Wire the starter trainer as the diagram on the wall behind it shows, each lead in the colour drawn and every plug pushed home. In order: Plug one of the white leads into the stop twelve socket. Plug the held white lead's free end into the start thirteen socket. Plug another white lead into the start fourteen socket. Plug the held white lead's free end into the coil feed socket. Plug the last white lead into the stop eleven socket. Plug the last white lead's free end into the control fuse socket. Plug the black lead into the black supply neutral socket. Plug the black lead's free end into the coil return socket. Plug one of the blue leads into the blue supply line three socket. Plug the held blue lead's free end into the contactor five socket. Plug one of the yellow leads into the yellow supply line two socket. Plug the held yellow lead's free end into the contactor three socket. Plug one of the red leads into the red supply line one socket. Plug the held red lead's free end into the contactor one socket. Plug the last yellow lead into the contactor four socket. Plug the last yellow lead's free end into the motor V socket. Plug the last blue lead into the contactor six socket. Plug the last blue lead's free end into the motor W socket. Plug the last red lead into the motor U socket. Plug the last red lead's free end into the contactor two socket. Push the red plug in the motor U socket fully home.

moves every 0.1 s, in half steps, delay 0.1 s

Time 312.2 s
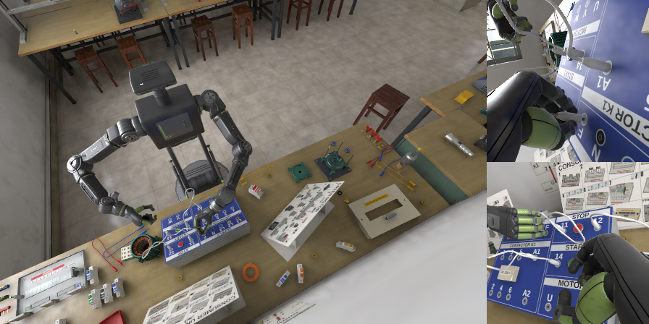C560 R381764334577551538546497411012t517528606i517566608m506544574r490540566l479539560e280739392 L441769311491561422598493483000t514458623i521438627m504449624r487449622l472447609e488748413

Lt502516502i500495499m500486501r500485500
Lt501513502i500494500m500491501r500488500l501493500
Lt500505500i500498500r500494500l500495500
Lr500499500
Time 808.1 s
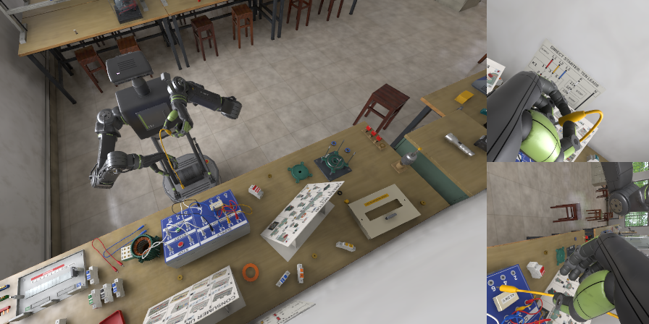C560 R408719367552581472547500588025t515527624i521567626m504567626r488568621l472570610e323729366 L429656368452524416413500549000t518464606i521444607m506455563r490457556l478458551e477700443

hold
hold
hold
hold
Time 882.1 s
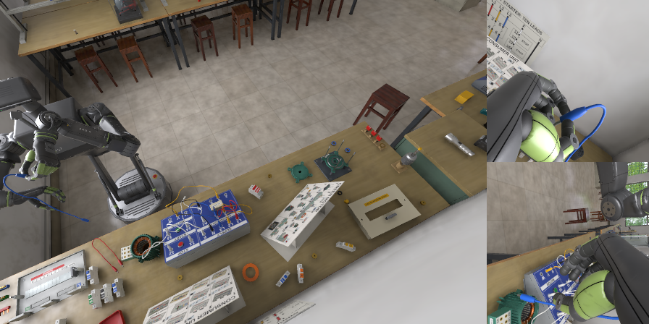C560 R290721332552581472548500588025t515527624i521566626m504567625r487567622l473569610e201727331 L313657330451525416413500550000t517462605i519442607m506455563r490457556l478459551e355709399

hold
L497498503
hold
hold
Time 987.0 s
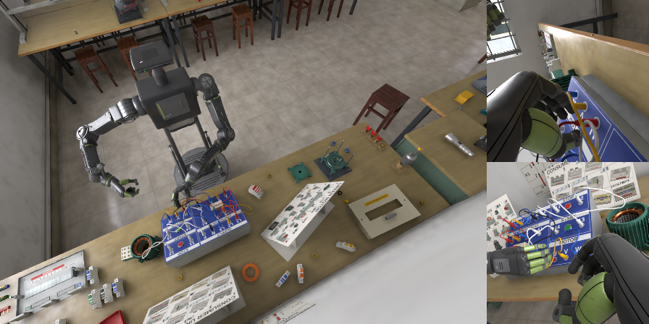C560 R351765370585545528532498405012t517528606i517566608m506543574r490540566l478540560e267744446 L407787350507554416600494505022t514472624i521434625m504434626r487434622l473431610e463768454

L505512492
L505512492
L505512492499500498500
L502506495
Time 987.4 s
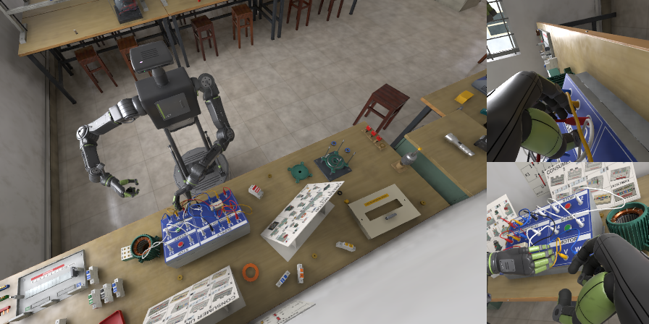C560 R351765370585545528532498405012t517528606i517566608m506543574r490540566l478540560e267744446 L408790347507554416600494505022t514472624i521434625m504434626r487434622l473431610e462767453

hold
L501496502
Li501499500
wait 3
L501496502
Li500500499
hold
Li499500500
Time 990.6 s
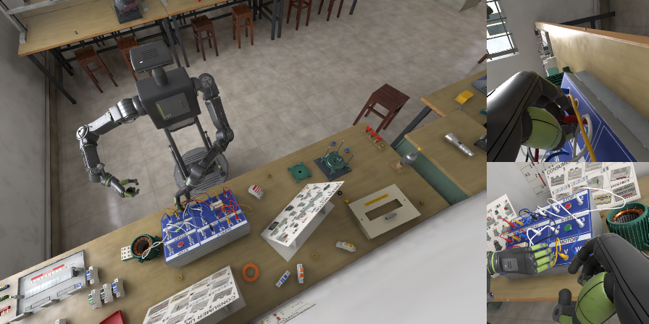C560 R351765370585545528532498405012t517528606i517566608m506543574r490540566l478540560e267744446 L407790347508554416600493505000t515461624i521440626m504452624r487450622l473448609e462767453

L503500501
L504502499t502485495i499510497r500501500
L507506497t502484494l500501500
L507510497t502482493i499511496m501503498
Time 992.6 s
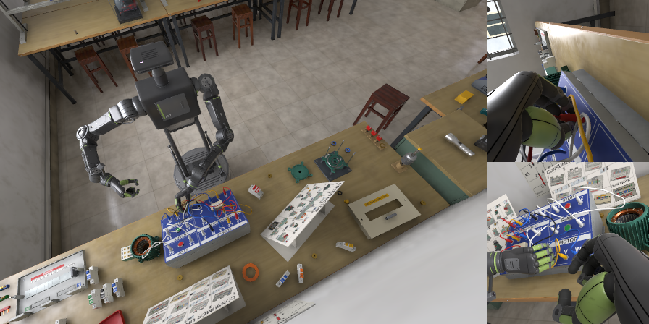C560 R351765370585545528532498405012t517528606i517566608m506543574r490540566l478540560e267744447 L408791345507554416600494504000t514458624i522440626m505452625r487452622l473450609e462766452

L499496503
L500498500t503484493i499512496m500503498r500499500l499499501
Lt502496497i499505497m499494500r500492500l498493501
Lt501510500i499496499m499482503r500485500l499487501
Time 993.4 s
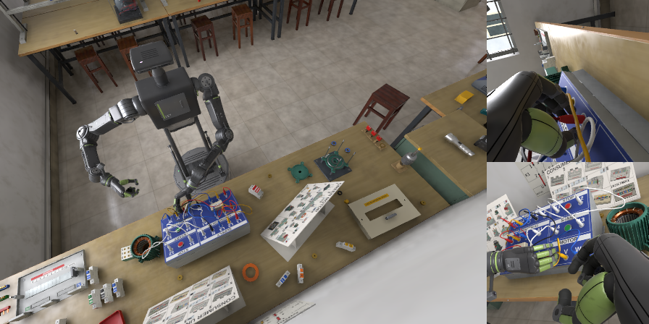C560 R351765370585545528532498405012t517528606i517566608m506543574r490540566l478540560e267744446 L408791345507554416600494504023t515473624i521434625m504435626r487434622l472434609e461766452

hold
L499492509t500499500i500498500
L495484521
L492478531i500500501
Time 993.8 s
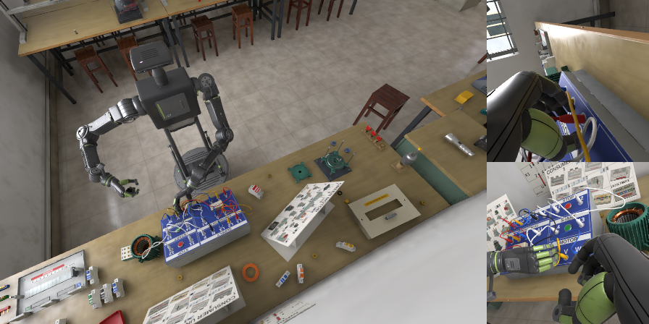C560 R351765370585545528532498405012t517528606i517566608m506543574r490540566l478540560e267744446 L407791346507554416600494504027t515474624i521431625m504433625r487433622l472431609e462767453

L493476533
L496474534
L498474539i500501500
L502472544
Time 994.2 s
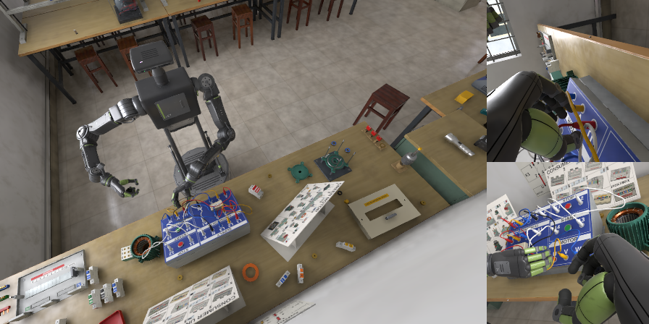C560 R351765370585545528532498405012t517528606i517566608m506543574r490540566l478540560e267744446 L406786353507554416600494504026t515473624i521432626m504433625r487433622l472431609e465769457

L509470552i500501500e517516528
L514464559e521516533
L517458566499500498500
L520446565496500491500
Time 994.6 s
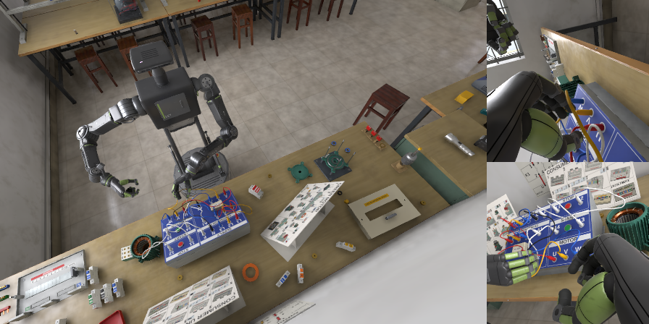C560 R351765370585545528532498405012t517528606i517566608m506543574r490540566l478540560e267744446 L408779364507554416600494505026t515473624i521433626m504433625r487433622l472431609e470772464

L523434560492498486500
L532424550490496478500
L543418541488494473500
L556418534486494469500
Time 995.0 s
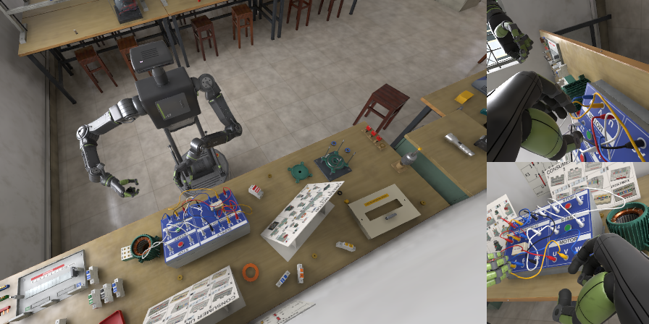C560 R351765370585545528532498405012t517528606i517566608m506543574r490540566l478540560e267744446 L414764376516547413598481507026t515473624i521433626m504433625r487433622l472431609e477768465

L568422534486494469500
L577428535488494473500e549460505
L584436536488494475500
L589442537489496476500
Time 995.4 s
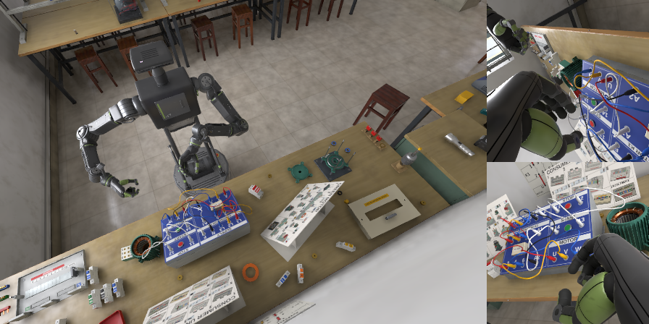C560 R351765370585545528532498405012t517528606i517566608m506543574r490540566l478540560e267744446 L429748383528534410592463514026t515473624i521433626m504433625r487433622l472431609e489760466

L591446538490496478500
L592450540490496480500
L595454541491496482500
L597456540491496482500e553464572
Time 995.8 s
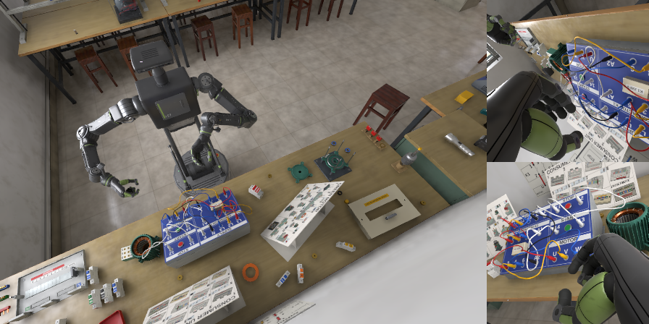C560 R351765370585545528532498405012t517528606i517566608m506543574r490540566l478540560e267744446 L449737392535522409584450520026t515473624i521433626m504433625r487433622l472431609e503750478

L597458540494496483500
L574466532495496487500
L537482518
hold
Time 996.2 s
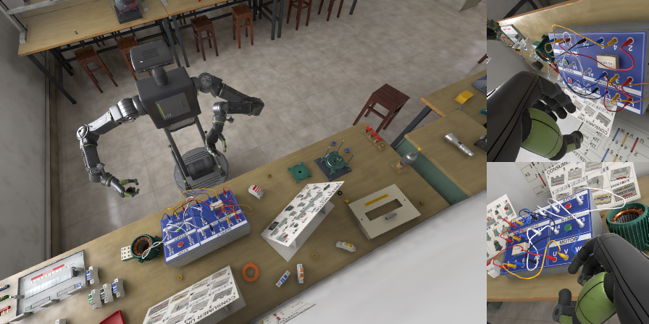C560 R351765370585545528532498405012t517528606i517566608m506543574r490540566l478540560e267744446 L466729399539514409578442524025t515473624i521433626m504433625r487433622l472431609e510744491

hold
hold
hold
hold
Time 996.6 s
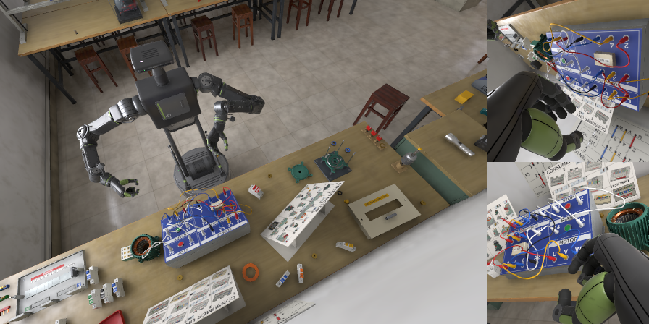C560 R351765370585545528532498405012t517528606i517566608m506543574r490540566l478540560e267744446 L466729399539514409578442524025t515473624i521433626m504433625r487433622l472431609e510744491

L503500501
hold
hold
hold
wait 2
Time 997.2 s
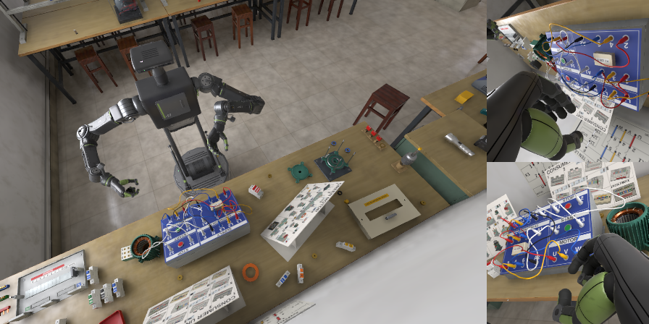C560 R351765370585545528532498405012t517528606i517566608m506543574r490540566l478540560e267744446 L466729399539514409578442524025t515473624i521433626m504433625r487433622l472431609e510744491

hold
hold
hold
hold
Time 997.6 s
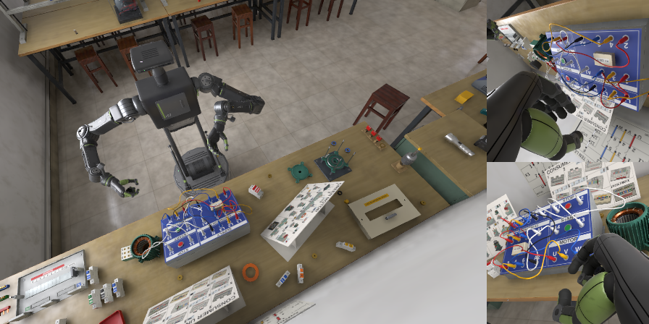C560 R351765370585545528532498405012t517528606i517566608m506543574r490540566l478540560e267744446 L466729399539514409578442524025t515473624i521433626m504433625r487433622l472431609e510744491

done
